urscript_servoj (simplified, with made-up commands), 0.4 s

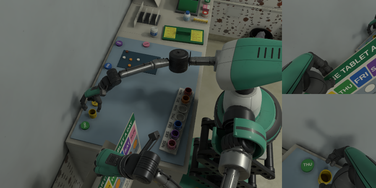R joints 96 -3 -77 39 63 -55 49, 730 93 79, -2 31 -95, 100 3 -1, 50, tips 15 15 124, 24 79 125, 7 79 126, -10 40 66, -21 39 59. L joints 135 82 -79 89 96 -88 -3, 495 461 364, 14 -2 -99, -97 20 -14, 0, tips 16 -39 124, 24 -54 125, 7 -52 124, -10 -43 56, -22 -42 51. Torso joints 168. Base. Camera 335 755 1172, 13 -59 -79, -97 -25 2
right: servoj([1.6780, -0.0448, -1.3390, 0.6878, 1.0944, -0.9581, 0.8510])
right: rq_move(123)
right: set_thumb([0.015, 0.015, 0.124])
right: set_index([0.024, 0.079, 0.125])
right: set_middle([0.007, 0.079, 0.126])
right: set_ring([-0.010, 0.040, 0.066])
right: set_little([-0.021, 0.039, 0.059])
left: servoj([2.3508, 1.4350, -1.3720, 1.5446, 1.6808, -1.5347, -0.0441])
left: rq_move(255)
left: set_thumb([0.016, -0.039, 0.124])
left: set_index([0.024, -0.054, 0.125])
left: set_middle([0.007, -0.052, 0.124])
left: set_ring([-0.010, -0.043, 0.056])
left: set_little([-0.022, -0.042, 0.051])
set_torso([0.168])
set_base([0.000, 0.000, 0.0000])

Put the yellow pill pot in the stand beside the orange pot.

right: servoj([1.6604, -0.0489, -1.3410, 0.6699, 1.0869, -0.9344, 0.8395])
right: set_thumb([0.015, 0.014, 0.124])
right: set_ring([-0.010, 0.039, 0.065])
left: servoj([2.3522, 1.4333, -1.3707, 1.5438, 1.6805, -1.5366, -0.0431])
left: set_thumb([0.016, -0.052, 0.119])
left: set_index([0.023, -0.049, 0.124])
left: set_middle([0.006, -0.046, 0.121])
left: set_ring([-0.010, -0.042, 0.056])
left: set_little([-0.021, -0.042, 0.051])
